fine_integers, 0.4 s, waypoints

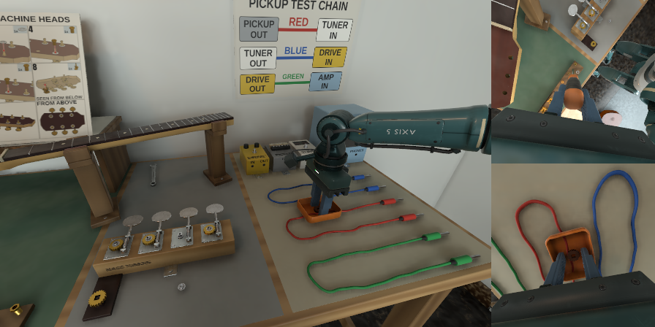R 480 -291 17, 0 0 -100, 100 0 0, 30. L 374 352 261, 0 -23 -97, -91 -39 9, 28. Base. Camera 118 -20 375, 85 -19 -49, -22 -97 0
47959,-29147,1702,-22263,-22163,69,3038,37358,35182,26146,24653,-16029,1896,2845,0,0,0

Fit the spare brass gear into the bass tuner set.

47609,-27763,6406,-22278,-22152,41,3038,37355,35179,26176,24649,-16028,1902,0,-2,-2,1
